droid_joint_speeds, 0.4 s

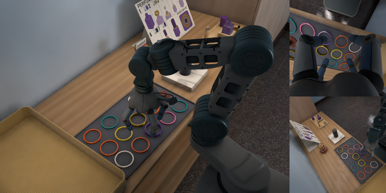R joints 16 -36 -20 135 1 66 -41, 425 25 136, -1 -1 -100, 50 87 -1, 92, tips 0 -54 158, 58 0 158, 0 58 158, -58 0 158. Torso joints 514. Base. Camera 56 508 843, 44 -57 -69, -81 -59 -2

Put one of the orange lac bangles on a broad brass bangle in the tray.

[-0.18, 0.15, 0.30, 0.23, 0.00, -0.53, 0.59, 0.61, 0.000, 0.020, 0.000, -0.033, 0.000, 0.000, 0.000, -0.033, 0.000, 0.033, 0.000, 0.000, 0.000, 0.000, 0.000, 0.000]
